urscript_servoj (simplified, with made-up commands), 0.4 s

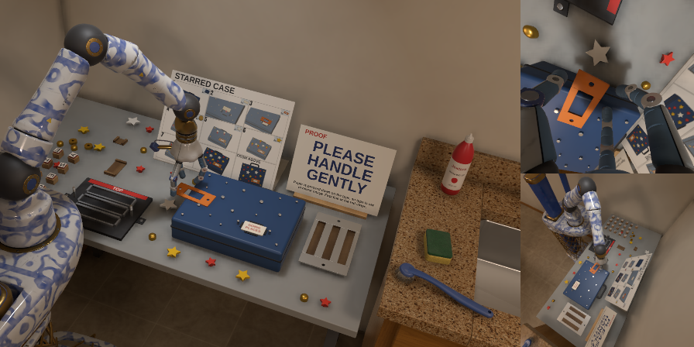R joints 13 42 -27 101 27 42 -43, 456 -264 102, 1 -1 -100, 98 -19 1, 66, tips 0 -71 147, 20 12 149, -25 14 149. Torso joints 582. Base. Camera -786 -723 1215, 76 15 -63, 26 -96 9
servoj([0.2337, 0.7374, -0.4718, 1.7704, 0.4663, 0.7377, -0.7536])
rq_move(137)
set_thumb([0.000, -0.071, 0.147])
set_index([0.020, 0.012, 0.149])
set_middle([-0.025, 0.014, 0.149])
set_torso([0.582])
set_base([0.000, 0.000, 0.0000])

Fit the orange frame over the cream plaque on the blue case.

rq_move(152)
set_thumb([0.000, -0.072, 0.147])
set_index([0.013, 0.008, 0.147])
set_middle([-0.018, 0.011, 0.148])
set_base([0.000, 0.000, 0.0001])
